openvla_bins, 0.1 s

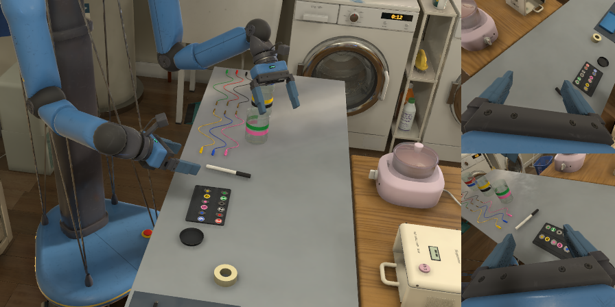R -117 12 1457, 70 21 68, 52 50 -69, 94. L 134 -130 1592, 26 96 -15, -91 19 -36, 94. Camera 967, 6 -83 -56

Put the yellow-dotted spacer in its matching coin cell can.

128 127 128 128 128 128 255 128 128 128 128 128 128 255
